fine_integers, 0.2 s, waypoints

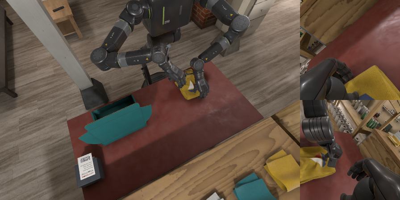R 403 -157 192, -1 0 -100, 76 65 0, 47, tips 16 16 124, 21 78 125, 4 78 126, -13 78 122, -28 80 109. L 466 -1 18, 0 0 -100, -100 0 0, 34, tips 15 -21 125, 21 -70 125, 4 -69 125, -12 -68 122, -28 -71 109. Base. Camera 826 -492 932, -45 17 -88, 44 90 -5
40308,-15665,19221,-13192,-28436,-35,4702,1550,1611,12409,2121,7802,12538,371,7824,12559,-1253,7814,12172,-2760,8036,10899,46633,-125,1779,22194,-22213,-21,3391,1453,-2066,12456,2085,-7034,12494,401,-6881,12519,-1203,-6783,12193,-2764,-7073,10917,0,0,0

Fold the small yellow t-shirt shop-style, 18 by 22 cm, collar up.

40337,-15673,19213,-13196,-28441,-23,4692,1540,1623,12409,2057,7819,12466,368,7827,12558,-1298,7794,12139,-2702,8025,10926,46529,-83,1675,22218,-22216,-8,2562,1457,-2511,12452,2086,-6738,12496,401,-6381,12519,-1203,-6183,12193,-2764,-6573,10917,0,2,3
